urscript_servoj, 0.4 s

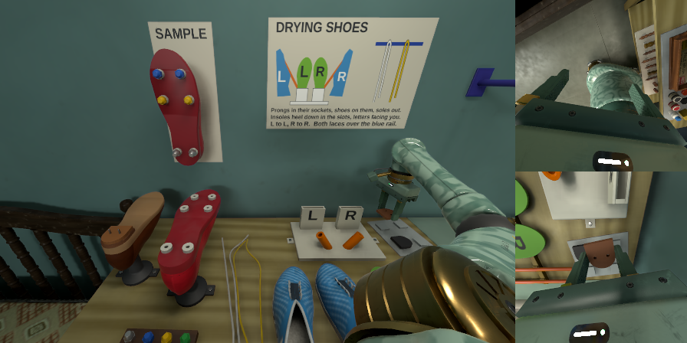R joints 134 121 -93 68 116 -132 -54, 132 -771 866, 0 0 -100, 73 -68 0, 46. L joints 83 50 -105 140 86 -98 125, 313 177 724, 0 0 -100, 0 -100 0, 110. Torso joints 203. Base. Head -55 25. Camera 181 -76 1268, 52 -74 -42, -82 -57 0
servoj([2.3309, 2.1109, -1.6260, 1.1953, 2.0181, -2.2970, -0.9406]) # right
rq_move(148) # right
servoj([1.4453, 0.8660, -1.8355, 2.4506, 1.5038, -1.7125, 2.1860]) # left
rq_move(0) # left
set_torso([0.203])
set_base([0.000, 0.000, 0.0000])
set_head([-0.9591, 0.4372])

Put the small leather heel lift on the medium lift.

servoj([2.0564, 2.1344, -1.5037, 1.6256, 2.3250, -2.3406, -0.3578]) # right
rq_move(171) # right
servoj([1.4412, 0.8663, -1.8316, 2.4492, 1.5041, -1.7142, 2.1844]) # left
set_base([0.000, 0.000, -0.0001])
